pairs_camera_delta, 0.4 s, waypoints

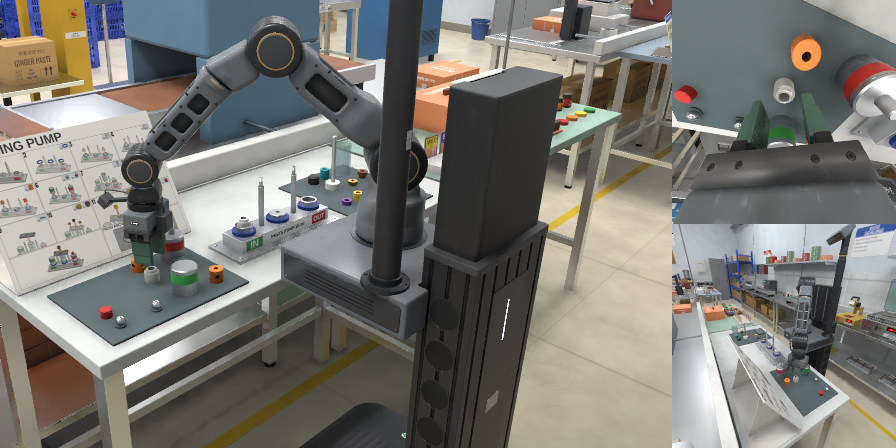R -375 57 1410, -4 90 43, 23 -41 88, 42. Base. Camera 730, 4 -90 -43

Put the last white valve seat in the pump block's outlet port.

position x=-2 y=+35 z=+17 | base forward=+0 left=+0 turn_left=+0.0
